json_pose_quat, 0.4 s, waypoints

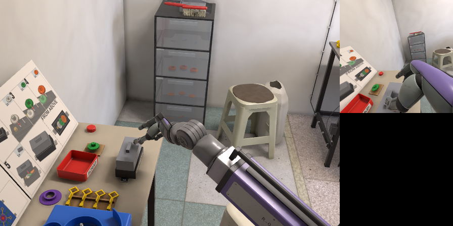R 668 -295 134, 81 9 -58, 14 -99 5, 32, tips 15 12 122, 15 83 123, 6 36 87, -9 32 78, -19 33 70. Base. Camera 316 646 827, 22 -82 -52, -96 -28 3
{"arm": {"position": [0.668, -0.295, 0.134], "rotation": [0.009, -0.886, -0.076, -0.458], "gripper": 0.032, "thumb": [0.015, 0.012, 0.122], "index": [0.015, 0.083, 0.123], "middle": [0.006, 0.036, 0.087], "ring": [-0.009, 0.032, 0.078], "little": [-0.019, 0.033, 0.070]}, "base": [0.000, 0.000, 0.000]}

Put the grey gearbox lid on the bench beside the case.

{"arm": {"position": [0.671, -0.291, 0.126], "rotation": [0.010, -0.886, -0.076, -0.457], "gripper": 0.031, "thumb": [0.015, 0.014, 0.122], "index": [0.015, 0.084, 0.123], "little": [-0.018, 0.033, 0.071]}}
